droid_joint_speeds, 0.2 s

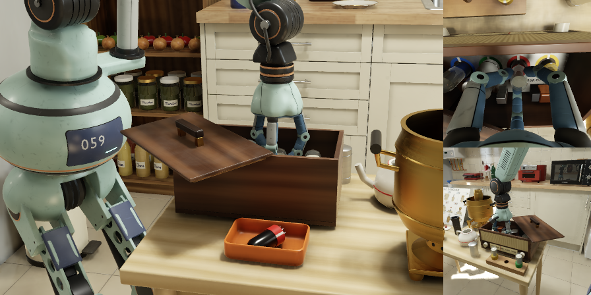R joints -12 35 101 -4 35 16, 473 107 806, 1 0 -100, 100 -1 1, 21, tips 0 -15 145, 18 11 145, -16 10 145. Torso joints 233. Base. Camera 1137 -675 1209, -67 65 -35, 70 71 -3

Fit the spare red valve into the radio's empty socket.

[-0.01, -0.10, 0.04, 0.00, 0.06, 0.01, 0.99, 0.000, -0.154, 0.113, 0.185, 0.109, 0.158, -0.185, 0.114, 0.169, 0.000, 0.000, 0.000, 0.00]
